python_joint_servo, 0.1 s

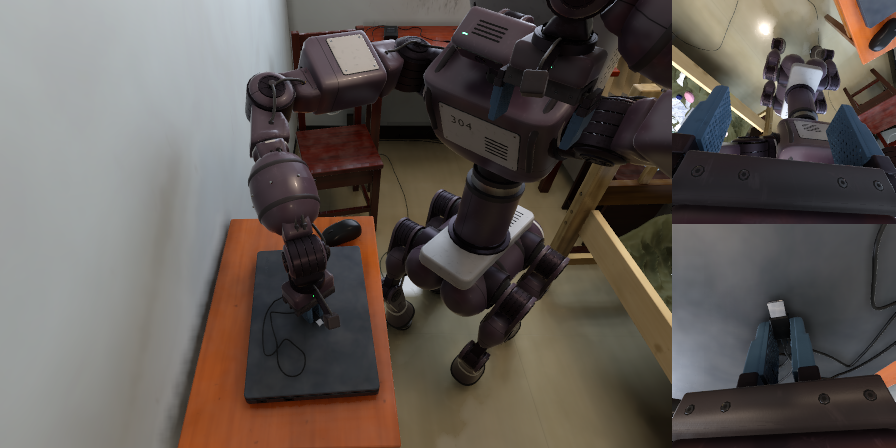R joints 113 41 -100 86 -84 64 -19, 708 -38 42, 0 1 -100, 100 -7 0, 15. L joints 154 84 -81 121 -45 102 -105, 465 186 487, 0 0 -100, 0 -100 0, 94. Torso joints 136. Camera 1007 363 787, -49 -52 -70, -72 69 -1
right.servo_j([1.969, 0.722, -1.752, 1.495, -1.461, 1.113, -0.335])
right.gripper.move(0.015)
left.servo_j([2.686, 1.464, -1.422, 2.118, -0.782, 1.787, -1.831])
left.gripper.move(0.094)
torso.move(0.136)

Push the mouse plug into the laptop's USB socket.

right.servo_j([1.967, 0.724, -1.750, 1.496, -1.457, 1.112, -0.338])
right.gripper.move(0.000)
left.servo_j([2.688, 1.464, -1.421, 2.117, -0.781, 1.789, -1.830])
